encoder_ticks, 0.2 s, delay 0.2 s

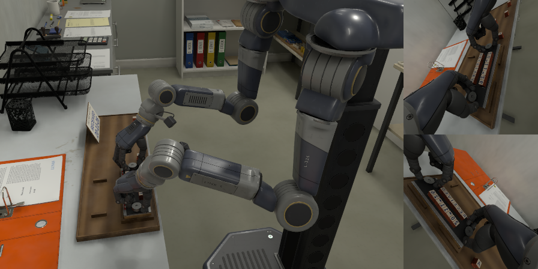R joints -10 11 -4 96 5 -70 -7, 491 -79 796, 0 0 -100, 93 37 0, 27, tips 14 25 124, 24 68 125, 6 67 125, -10 41 66, -21 39 60. L joints 37 20 -52 93 33 -71 -28, 486 100 797, 0 0 -100, -72 69 0, 27, tips 15 -26 124, 23 -68 125, 6 -68 125, -10 -40 66, -22 -39 60. Torso joints 576. Base. Camera 481 807 1461, -19 -82 -54, -98 20 4
1929,2171,2006,3140,2109,1254,1964,27,14,25,124,24,68,125,6,67,125,-10,41,66,-21,39,60,2475,2273,1459,3102,2422,1236,1730,27,15,-26,124,23,-68,125,6,-68,125,-10,-40,66,-22,-39,60,576,0,0,2048

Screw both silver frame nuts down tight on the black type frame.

1929,2171,2006,3145,2108,1247,1966,20,15,30,124,24,63,125,6,63,125,-10,41,66,-21,39,60,2476,2274,1460,3109,2424,1226,1730,20,15,-30,124,23,-64,125,6,-63,125,-10,-40,66,-21,-39,60,576,0,0,2048
